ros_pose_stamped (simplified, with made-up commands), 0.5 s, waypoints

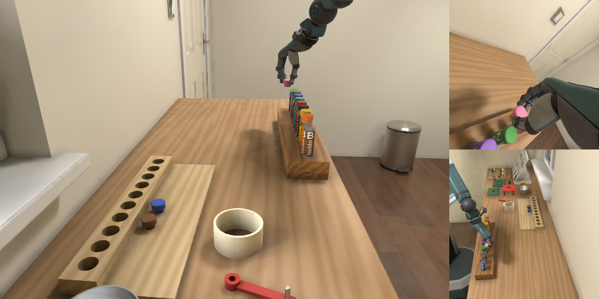R 626 -302 178, 0 0 -100, 87 -49 0, 21, tips 15 28 124, 24 64 126, 6 65 125. Base. Camera 257 750 394, 46 -80 -39, -87 -50 -1
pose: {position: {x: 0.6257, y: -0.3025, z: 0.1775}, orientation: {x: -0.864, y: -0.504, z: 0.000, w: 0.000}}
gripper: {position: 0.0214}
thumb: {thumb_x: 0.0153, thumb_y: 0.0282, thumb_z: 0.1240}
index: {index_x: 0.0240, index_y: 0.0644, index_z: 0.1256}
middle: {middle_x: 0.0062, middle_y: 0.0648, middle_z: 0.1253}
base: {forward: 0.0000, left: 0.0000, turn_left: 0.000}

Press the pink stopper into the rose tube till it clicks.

pose: {position: {x: 0.6093, y: -0.3402, z: 0.1605}, orientation: {x: -0.878, y: -0.479, z: 0.000, w: 0.001}}
gripper: {position: 0.0067}
thumb: {thumb_x: 0.0170, thumb_y: 0.0434, thumb_z: 0.1197}
index: {index_x: 0.0227, index_y: 0.0572, index_z: 0.1237}
middle: {middle_x: 0.0060, middle_y: 0.0573, middle_z: 0.1230}
